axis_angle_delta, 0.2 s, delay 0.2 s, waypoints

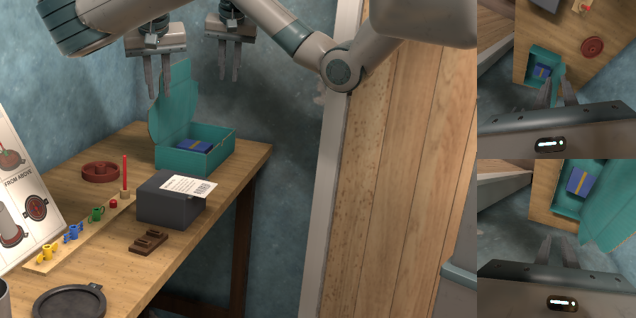R 700 -261 210, 23 -26 -94, 84 55 5, 24. L 671 14 217, 25 -33 -91, 60 79 -12, 24. Base. Camera -275 875 575, 58 -72 -37, -76 -65 6

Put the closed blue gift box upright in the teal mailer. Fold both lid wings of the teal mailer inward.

right position: 6.7 -0.7 0.7; rotation: 0.19 0.32 -0.93 8.6
left position: 1.5 0.8 -0.7; rotation: -0.11 -0.36 -0.93 20.3
base: 0.1 0.0 0.0
